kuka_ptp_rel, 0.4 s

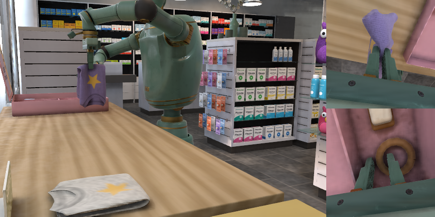R joints 76 53 -99 121 68 -84 104, 442 -219 19, 33 -1 -94, -2 -100 0, 25. L joints 115 40 -103 101 135 -103 91, 495 184 233, 1 -1 -100, -1 -100 1, 7. Torso joints 307. Base. Camera 796 1653 267, -40 -90 -15, -91 41 1

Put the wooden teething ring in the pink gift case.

R: PTP_REL {A1 1.70, A2 1.21, A3 0.53, A4 2.86, A5 2.49, A6 -2.39, A7 1.18}
R: GRIP(24.6)
L: PTP_REL {A1 0.04, A2 0.06, A3 0.00, A4 0.13, A5 -0.01, A6 0.01, A7 0.06}
L: GRIP(6.7)
